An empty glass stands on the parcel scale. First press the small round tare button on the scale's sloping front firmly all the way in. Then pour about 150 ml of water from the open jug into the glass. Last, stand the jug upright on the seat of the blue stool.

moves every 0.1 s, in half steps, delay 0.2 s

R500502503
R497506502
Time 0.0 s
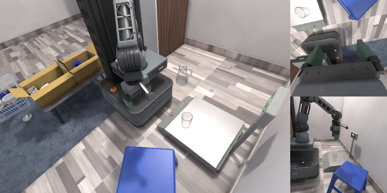C548 R480619352499600500429500430094e469535434

R498520501e511530469
R498538501e511548469
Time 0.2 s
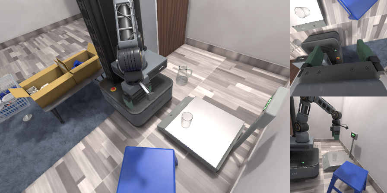C548 R480619352499600500429500430094e469535434

R498548501e511558469
R497548502e511556469
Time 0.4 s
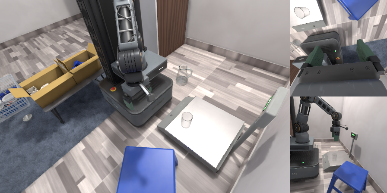C548 R480623353499600500429500430094e469538434

R497540502e509554470
R498524501e509544473
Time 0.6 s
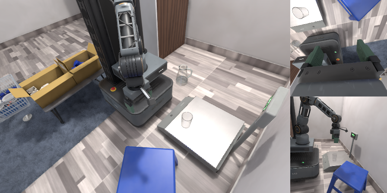C548 R480628353499600500429500430094e469543434

hold
hold
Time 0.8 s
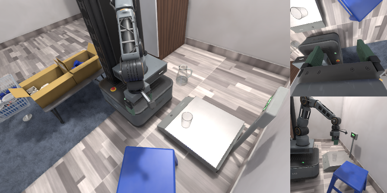C548 R480631353499600500429500430094e469547434

hold
hold
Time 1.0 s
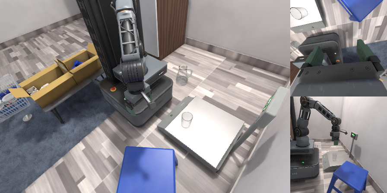C548 R480631352499600500429500430094e469547434

hold
R510516510502500493460
R528532519506500485460
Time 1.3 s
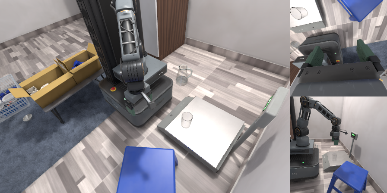C548 R480631352499600500429500430094e469547434

R545550528510500477460
R557560537512502470500
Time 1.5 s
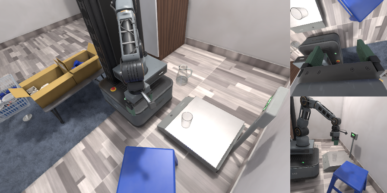C548 R482633354502600502429503430094e469547433

R567566544514506466460
R572566547514508466460
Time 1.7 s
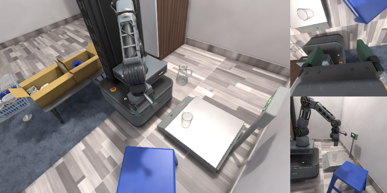C548 R487638357511599505430512430085e469548432

R572568547514512466460
R571566546511516466460
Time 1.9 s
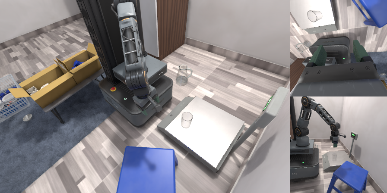C548 R494645361523597510430524433067e470549429

R570568544513522467460
R567568544513524472460
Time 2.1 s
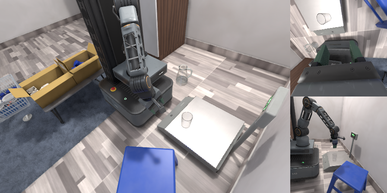C548 R502652366535593513430535437049e472550426

R563572542513528477464
R559576540512532483500
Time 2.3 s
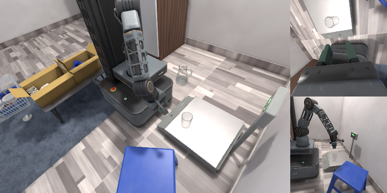C548 R510659370546588514430546445031e473553422

R549582540513534487500
R542586541514536495500
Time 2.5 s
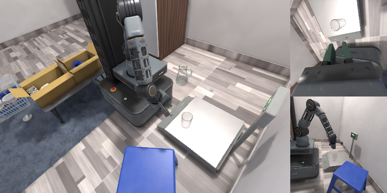C548 R516667375554583513428553455013e476556418

R532592541514536502500
R523594543513534510500
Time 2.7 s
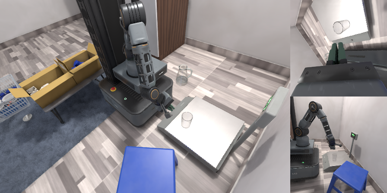C548 R521675378558581510425558467000e480560413

R513600546514532515500
R507602551515530519500
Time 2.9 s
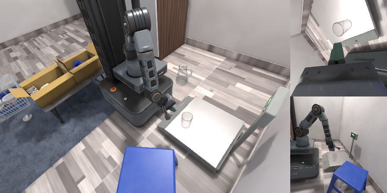C548 R525684382557582506421557480000e485564409

R499602554513528523500
R494602558512526526500
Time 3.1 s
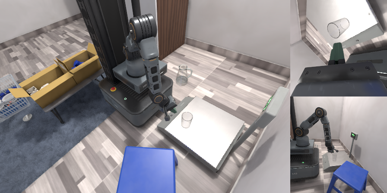C548 R526695387553585504416553492000e491571405

R491602560512522529500
R488598563512520529500
